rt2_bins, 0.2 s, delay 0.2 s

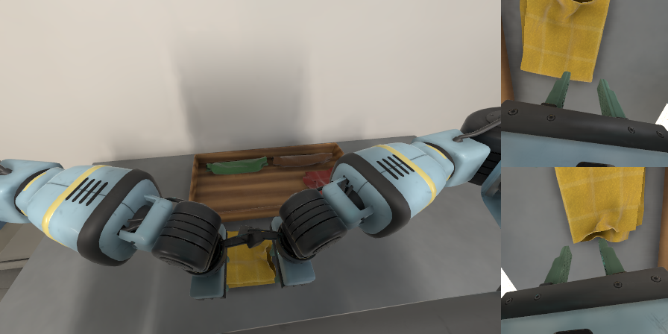R 304 -87 63, 6 12 -99, 100 1 6, 44. L 302 33 63, 5 -12 -99, -100 7 -6, 44. Base. Head -7 45. Camera 167 -10 511, 71 -9 -70, -12 -99 0

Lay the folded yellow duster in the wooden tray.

0 128 129 127 128 128 128 153 128 128 127 128 128 129 153 128 128 128 128 128
